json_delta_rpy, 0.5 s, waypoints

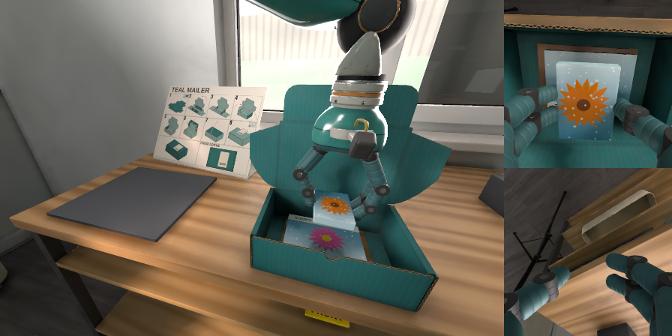R 425 -208 933, 23 -1 -97, 1 100 -1, 35, tips 0 -27 145, 12 25 146, -12 25 147. L 442 159 888, -1 1 -100, -48 88 2, 50, tips 0 32 145, 12 -35 146, -12 -35 146. Base. Head 46 24. Camera 173 65 1064, 64 65 -41, 72 -70 0

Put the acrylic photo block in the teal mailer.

{"right": {"position": {"x": -0.7, "y": 0.5, "z": -0.5}, "rotation": {"roll": 0.0, "pitch": 0.1, "yaw": 0.0}, "thumb": {"thumb_x": 0.0, "thumb_y": -0.1, "thumb_z": 0.5}, "index": {"index_x": 0.0, "index_y": 0.4, "index_z": 0.5}, "middle": {"middle_x": 0.0, "middle_y": 0.4, "middle_z": 0.6}}, "left": {"position": {"x": 4.7, "y": 3.1, "z": -58.5}, "rotation": {"roll": -0.2, "pitch": -0.2, "yaw": 0.0}, "grip": 0.28, "thumb": {"thumb_x": 0.0, "thumb_y": -25.3, "thumb_z": -8.6}, "index": {"index_x": 0.0, "index_y": 21.9, "index_z": -5.0}, "middle": {"middle_x": 0.0, "middle_y": 21.9, "middle_z": -5.0}}, "base": {"forward": -0.1, "left": 0.1, "turn_left": 0.0}}
